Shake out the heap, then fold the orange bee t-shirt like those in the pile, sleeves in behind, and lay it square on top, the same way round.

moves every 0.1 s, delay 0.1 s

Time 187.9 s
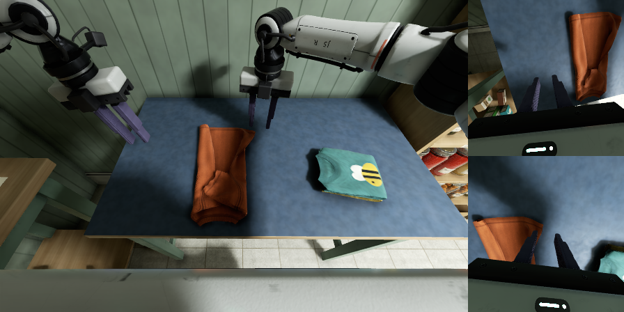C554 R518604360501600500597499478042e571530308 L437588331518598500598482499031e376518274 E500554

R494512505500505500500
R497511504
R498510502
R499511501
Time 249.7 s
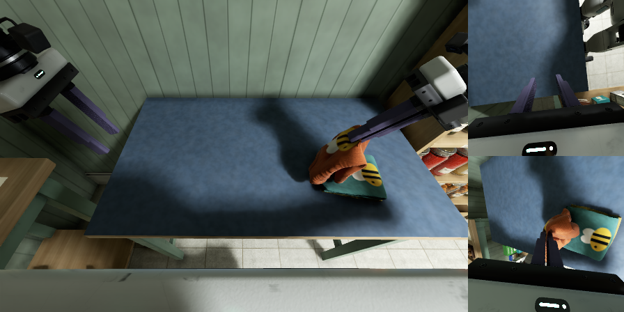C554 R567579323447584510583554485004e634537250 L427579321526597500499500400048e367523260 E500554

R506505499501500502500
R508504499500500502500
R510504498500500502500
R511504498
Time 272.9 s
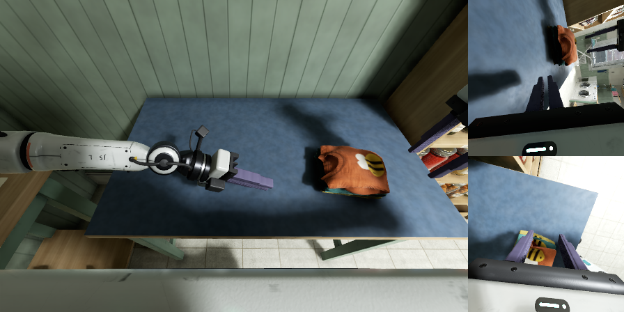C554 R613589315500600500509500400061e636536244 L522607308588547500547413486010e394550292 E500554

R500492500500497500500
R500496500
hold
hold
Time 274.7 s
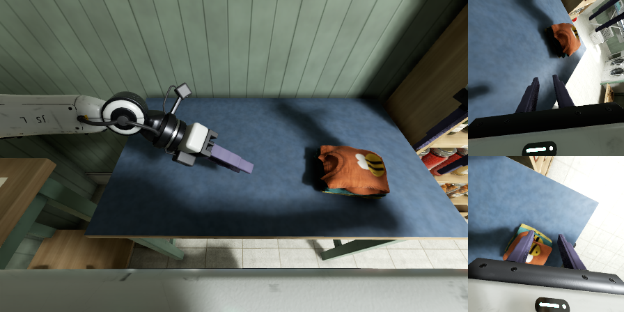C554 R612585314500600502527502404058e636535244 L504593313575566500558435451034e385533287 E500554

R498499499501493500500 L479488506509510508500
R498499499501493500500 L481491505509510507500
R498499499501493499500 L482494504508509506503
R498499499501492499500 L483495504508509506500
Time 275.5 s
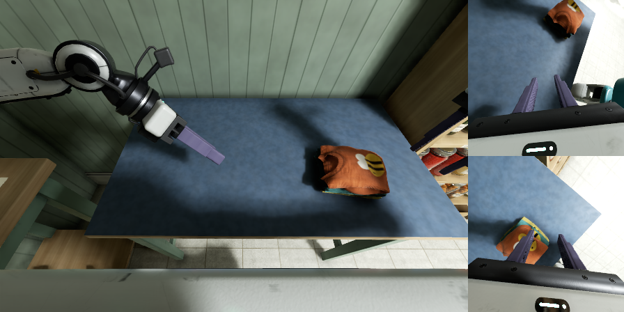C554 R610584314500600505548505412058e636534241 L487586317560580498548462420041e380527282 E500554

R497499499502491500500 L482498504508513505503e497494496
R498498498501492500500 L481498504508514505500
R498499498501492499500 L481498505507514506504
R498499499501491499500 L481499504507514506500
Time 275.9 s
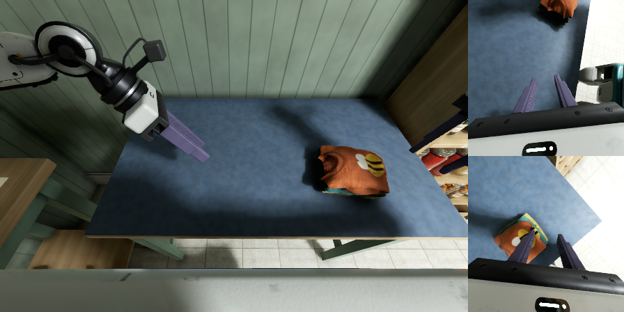C554 R609584313500600508559506419055e636533239 L479585318553585498533477408041e379525280 E500554

R498499499501491499500 L481499504507515505500
R497498499502491499500 L480498504507516505500
R497498499502491500497 L480498504506516505500
R498499498501492500500 L481498504506516505500
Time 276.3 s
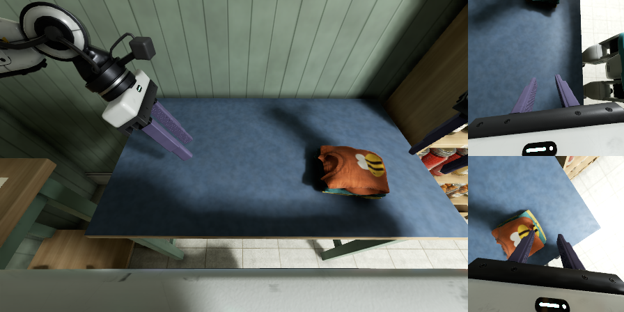C554 R608583312501599510569507428055e636532238 L470584320545589496512489401045e379524279 E500554

R498499499501492499500 L481499503506516505503
R497498499501492499500 L481499504505516505500
R498498499501492499500 L482498504505517505500
R498499499501492499500 L482498503504516504500
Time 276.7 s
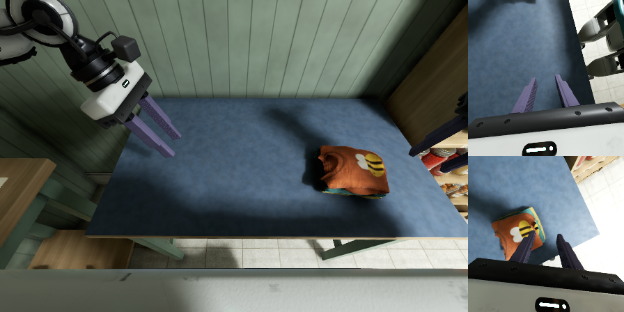C554 R607583312500599512578507438052e637531236 L462583322537592493488498401045e378524279 E500554

R498499499501493499500 L482499503504516504500
R498499499502493499500 L483500503504515504500
R498499499502493499500 L484499503503515503500
R498499499501494499500 L484498503502514503500e501495500
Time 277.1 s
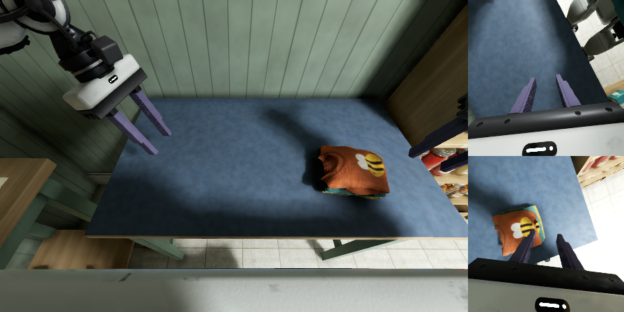C554 R606582311500599514585507448052e637530235 L454583323530595491464503407048e378524279 E500554

R498499499500494499500 L485499503502514503500
R499499499501494499500 L487500503502513503500
R499499499501494499497 L487499503502512503500
R499499499500495499497 L488499502502511502500
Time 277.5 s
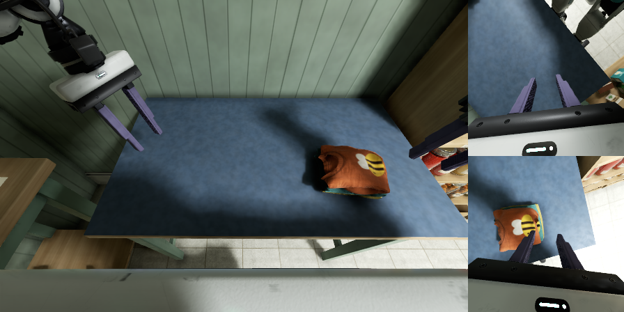C554 R606581311500599516590506456052e637530234 L447582325524596488445504417048e378522279 E500554

R499499500500496500500 L490499502501510502500
R499500500501497500497 L491500501501509502500
R499500499501497499500 L492500501501508501500
R499500499500497499500 L493500501500506501500
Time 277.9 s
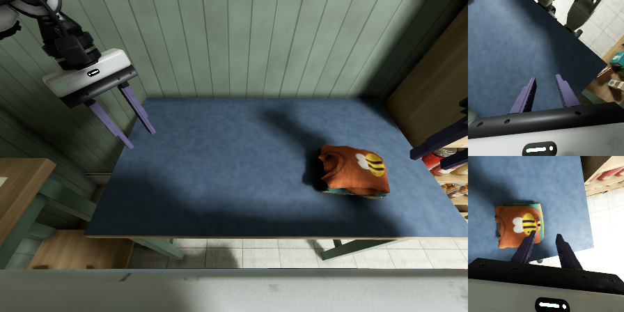C554 R605581311500599516592506462049e637529233 L443581325519597487432504427048e379522279 E500554

R499499500500498500500 L494500502500505501500
L497500501
R500500500501499500500 L498499500500502500500
hold
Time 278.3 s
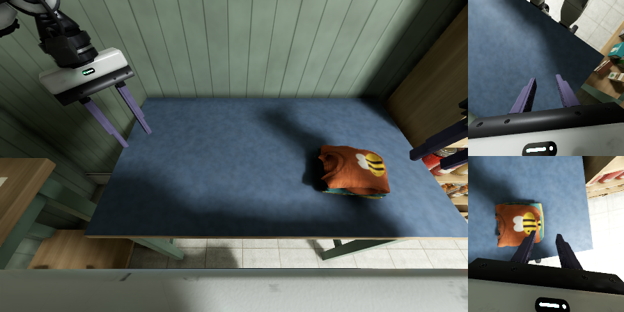C554 R605581310500599517594506465049e637529233 L440581326517597486427503432048e379522279 E500554

hold
hold
R499500500
B500500499
R499500501 L501500501 B500500498
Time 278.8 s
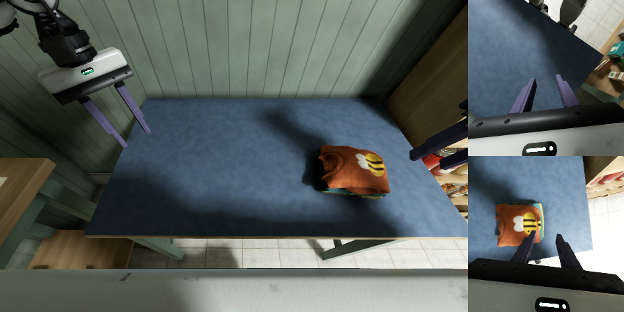C554 R605581311500598517594506466049e637529232 L440581326517597486426503433048e379522279 E500554

B500500497
R499500502500499500500 L502501501 B500500496
R498500503 L502501501500501500500 B500500494
R498500503 L502500501 B500500493
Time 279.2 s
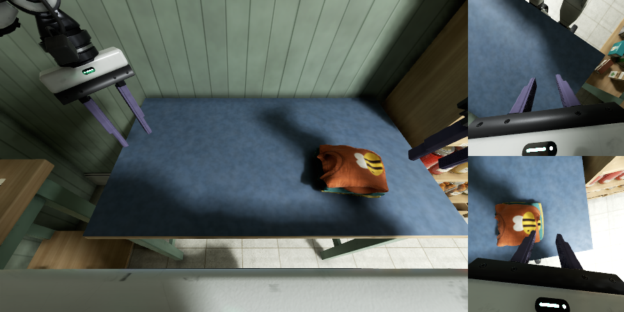C554 R604581311500598517594506467049e637529233 L440581326517597486426503433048e379522280 E500554

R497500504500499500500 B500500493
R496500505 L501500501 B500500492
R495500505500498500500 L502500501 B500500491
R495500505 L502500501500501500500 B500500490
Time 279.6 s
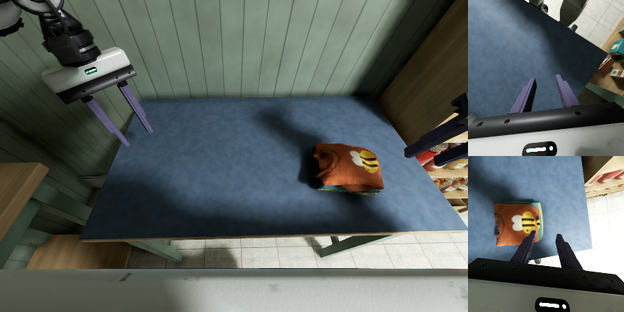C554 R603581313500598517594506468049e637531236 L441581327517597485425503434048e380522281 E500554

R494500506500498500500 L502500501 B500500489
R493500508500498500500 L502500501 B500500487
R493500508500498500500 L502500501 B500500486
R492500508500498500500 L502500501 B500500486
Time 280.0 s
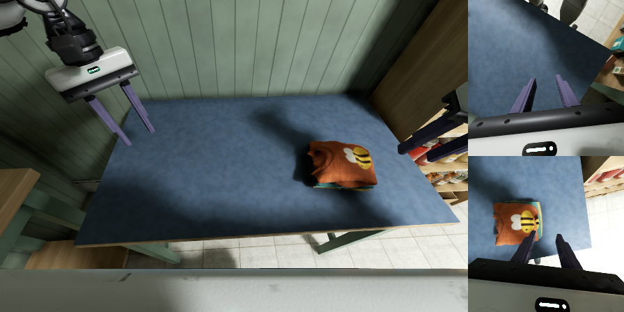C554 R600581316499599517595506471049e636533241 L442581327517597485425503434048e381522281 E500554

R491500509500497500500 L501500500500501500500 B500500485
R490500510500497500500e497504516 L501500500 B500500484
R489500511500497500500 L501500501 B500500483
R489500511500497500500 L501500501 B500500483
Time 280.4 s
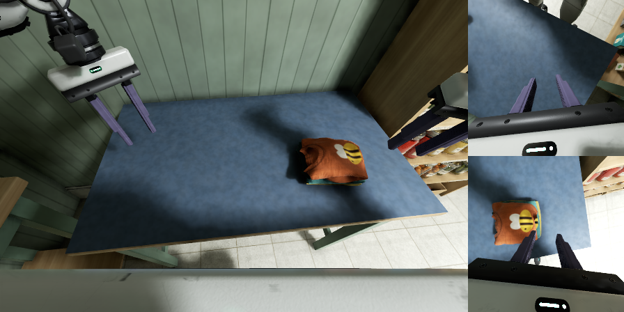C554 R596581319499599517597506475049e635536247 L443581327517597485424503435048e381522282 E500554

R488500511500497500500 L501500501 B500500482
R487500511500497500500 L502500501 B500500481
R487500511500496500500 B500500481
R487500511500496500500 L501500500 B500500480
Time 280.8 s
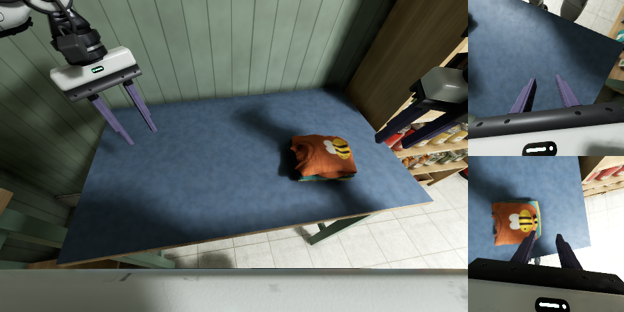C554 R591581324498599517598506479049e633540255 L443581328517597485424503435048e381522282 E500554

R485500512500496500500 L501500500500501500500 B500500479
R485500512500496500500 L502500501 B500500479
R484500512501496500500 B500500478
R483500513501496500500 B500500477
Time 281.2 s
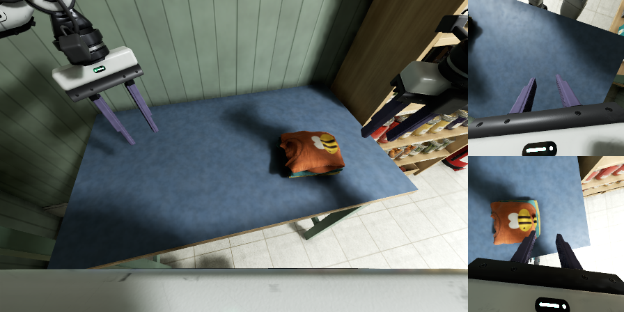C554 R585581330497599516599505485049e629542263 L444581328516597485423503436048e382522283 E500554

R483500513500496500500 L501500500 B500500477
R482500512500495500500 B500500477
R481500512500495500500 B500500477
R481500513500496500500 L500500500 B500500476
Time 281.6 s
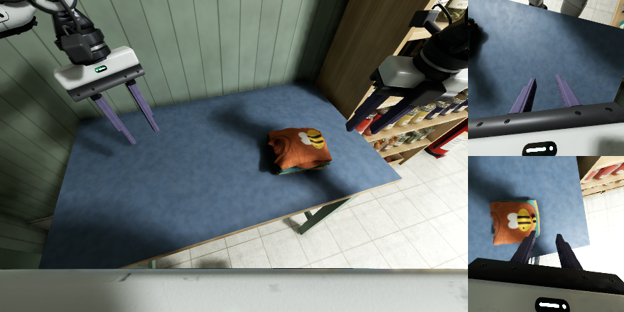C554 R577581335496599516600505492049e625544271 L444581328516597485423503436048e382522283 E500554

R481500512500496500500 B500500476
R481500511500495500500 L501500501 B500500476
R480500512501495500500 B500500476
R479500512501495500500 L500500500501501500500 B500500475
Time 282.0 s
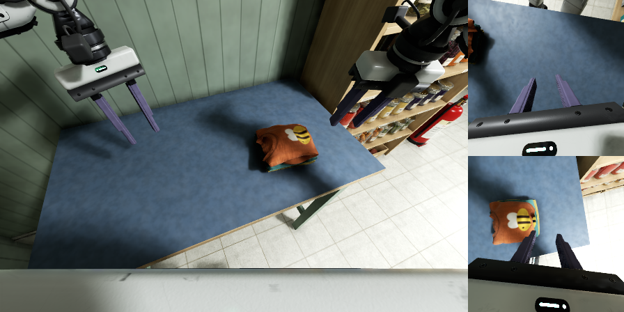C554 R568581340495599516600505499049e619545280 L444581328516597485423503436048e382522283 E500554

R479500511500495501500 L500500500 B500500475
R479500510500495501500 L501500500500500500500 B500500476
R478500510500495500500 B500500476
R478500510500495500500 B500500475
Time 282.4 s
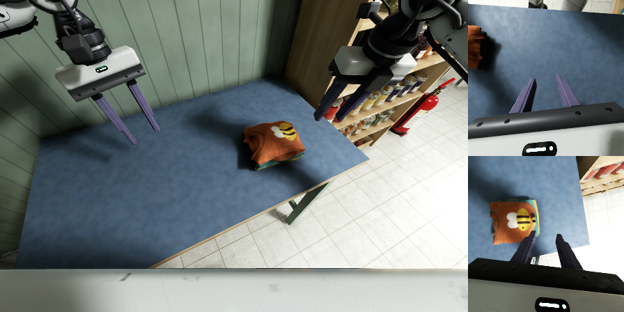C554 R559581345493599515600506507049e612546286 L444581328516598485423503436048e382522284 E500554

R478500509500495500500 B500500475
R478500509501495500500 B500500476
R478500509501495500500 L499500500 B500500476
R478500508500496500500 B500500476
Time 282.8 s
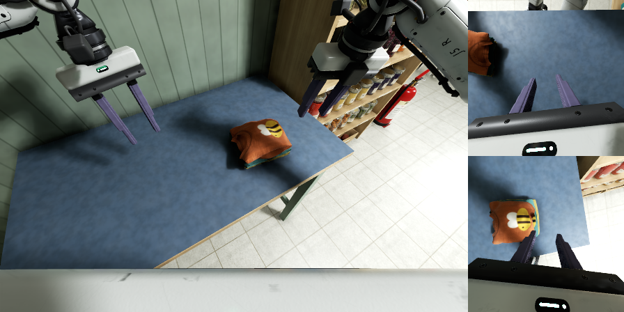C554 R549581349492599515599505514049e605545293 L445581328516598485423503436048e383522284 E500554

R478500507500496500500 B500500477
R478500507500495500500 B500500477
R478500507500495500500 L499500499 B500500477
R478500507500495500500 B500500478
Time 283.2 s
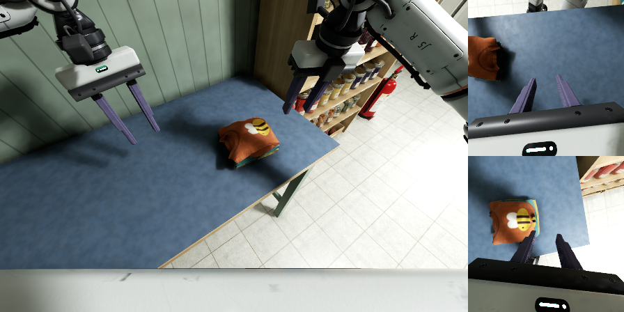C554 R539581353492599514598505521049e597545298 L444581328516598485423503436048e382522284 E500554

R479500506501496501500 B500500479
R479500505501496501500 L499500500 B500500479
R480500504500496500500 L499500500500499500500 B500500479
R480499504500496500500 B500500480
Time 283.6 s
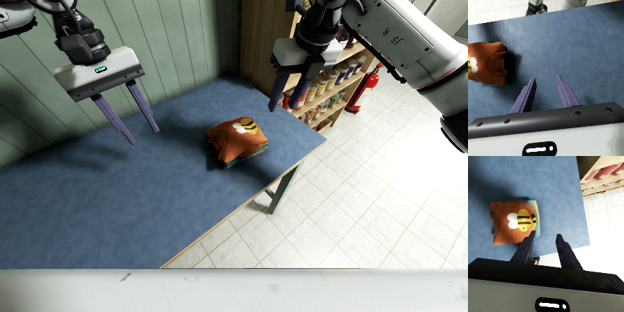C554 R530582355490599514596506528049e590544302 L444581328516598485423503436048e382522283 E500554

R480500504500496500500 L499500500 B500500480
R481500503500496500500 L499500499 B500500481
R481500503500496500500 L499500499 B500500482
R481500503501496500500 L499500499 B500500483
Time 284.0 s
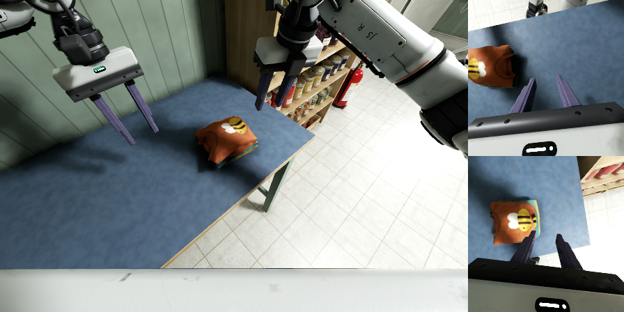C554 R521581357490599513594506534049e583543305 L443581328516598485424503436048e382522283 E500554

R482500503501496500500 L499500499 B500500484
R483500502500496500500 L499500499 B500500484
R484500501500497500500 L499500500500499500500 B500500485
R485500501500497500500 L498500500 B500500486
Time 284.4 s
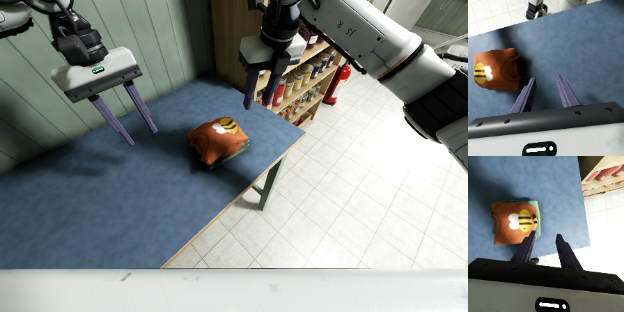C554 R513581358489599513592505540049e576541307 L443581327516598485424503436048e381522282 E500554

R486500501500497500500 L498500499 B500500487
R486500501500497501500 B500500488
R487500501500497501500 L499500499 B500500489
R488499501500498500500 L498500499 B500500490
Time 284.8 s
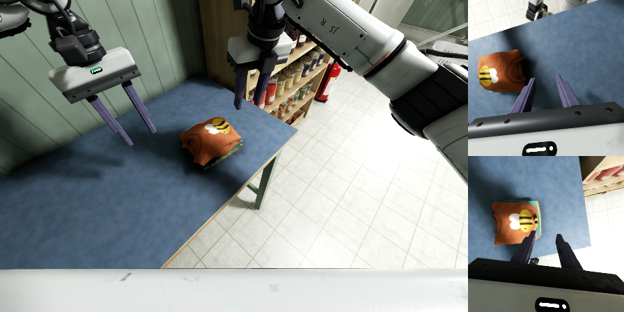C554 R507582358488599512590506544049e571540308 L442581327516598485424503435048e381522282 E500554

R489499501500498500500 L498500499500499500500 B500500491
R490500500501498500500 L498500499 B500500492
R492501500501498500500 B500500492
R492500500500498500500 L499500499 B500500493
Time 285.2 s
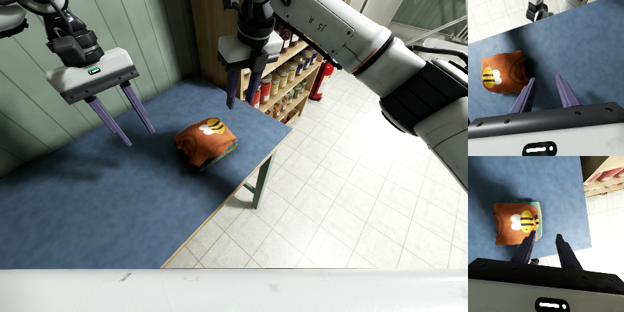C554 R502581359488599512588506547049e567540308 L442582327517598486425503434048e380522281 E500554

R493500500 L498500499 B500500495
R493500500500499500500 L497500499500499500500 B500500496
R495500500 L498500499
R496500500500499500500 L498499499 B500500498
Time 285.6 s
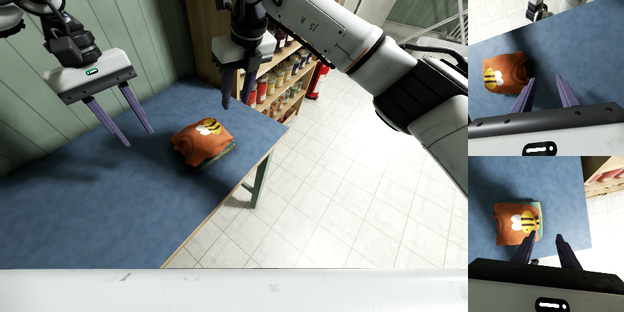C554 R498581359487599511587506549049e564539309 L441582326517598486425503434048e380523280 E500554

R496500500
R496500499500499500500 L499500499 B501500500
R497500496 L498500499500499500500 B504500500
R499500493 B507500500
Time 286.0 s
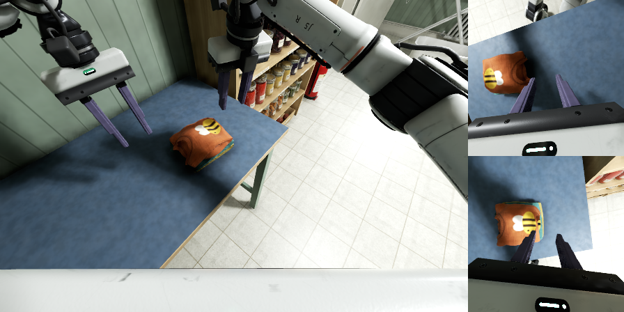C554 R497581359487599511586506550049e563539309 L440581326517598486425503434048e379523280 E500554

R501501491 B510500500
R500500488 B512500500
R500500486 B513500500
R500500486 B514500500
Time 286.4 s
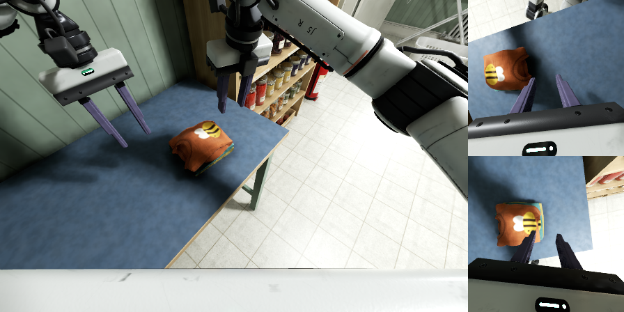C554 R496581354487599512586505550049e564540308 L440581326517598486426503433048e379523279 E500554

R500500487 B513500500
R500500488 B512500500
R500500489 B510500500
R500500492 B508500500
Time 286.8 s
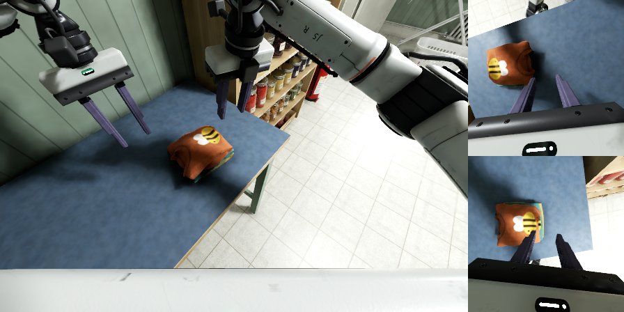C554 R496581349487599511586505550049e567541308 L440581326517598486426503433048e379523279 E500554

R500500495 B505500500
hold
hold
hold
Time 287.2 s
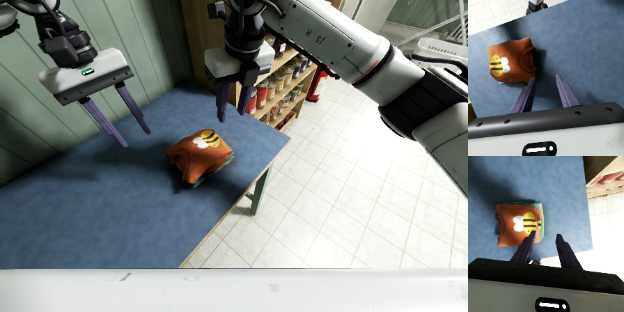C554 R496581346487599511586505550049e568542308 L440581326517598486426503433048e379523279 E500554

R499500498 L501500501
R497500496501499500500e502497500 L501500502
R495501492e503496500 L502501503
R494501489501499500500 L503501504499500499500
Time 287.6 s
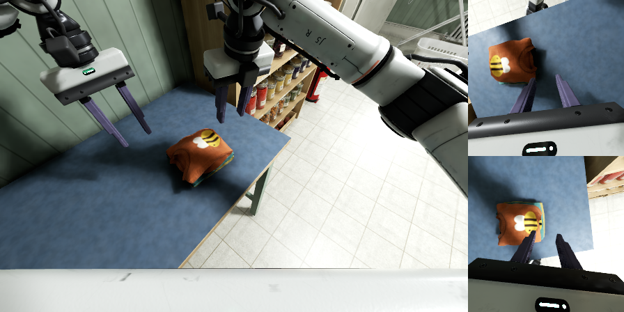C554 R496581345487598512586505551049e568541308 L440581326517598486426503433048e379523280 E500554

R491501486502498501500e502498500 L504502505
R489501483502497501500e504493500 L505502506499501500500
R489501481502497500500e499494501 L506502507499501500500
R488502479502497500500 L506502507499501499500
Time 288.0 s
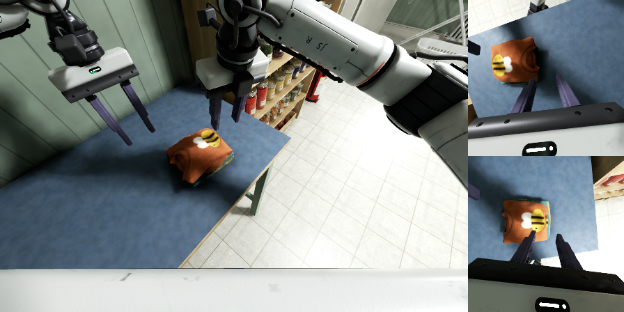C554 R492582339486598514585504553049e569540308 L442582328517597484425503433048e381523282 E500554

R486503477502497501500 L506502508
R485503476503497501500 L507502508499500499500
R485503476503496500500 L507503508499501499500
R486503477502496500500 L507503508499501499500
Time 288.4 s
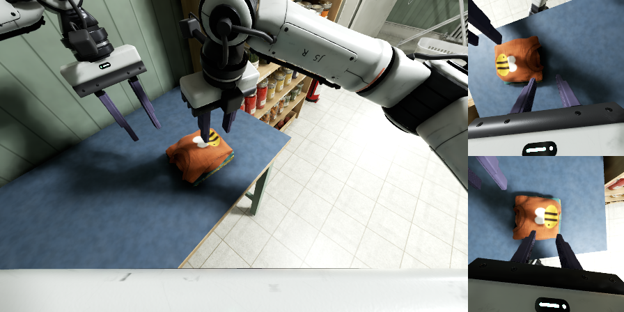C554 R486582329485597518582503557049e567540308 L445582332518597482425502434048e385523286 E500554

R486504477502497500500 L507503508
R486504478503497500500 L506504508499500499500
R487504480502497500500 L505504507
R489504481502498501500 L505504506499501500500
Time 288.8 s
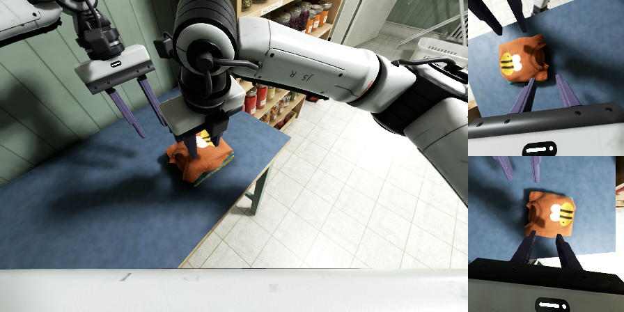C554 R480584319484596521579500561049e563540309 L447584335520596480424502435048e388524289 E500554

R490504483502498501500 L505504506
R491504486501498500500 L504504505
R493504490 L502505503500500499500
R495505493500499500500 L501505502
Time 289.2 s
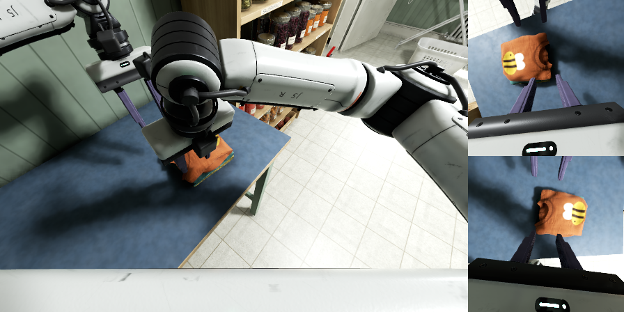C554 R475586312483596523577498564049e558541309 L449585338519596479424501435048e391525292 E500554

R497507496 L501506500500500500500
R497509499 L501508498500500501500
R495511501499500500500 L500511496
R494513502498500499500 L500514495501500501500
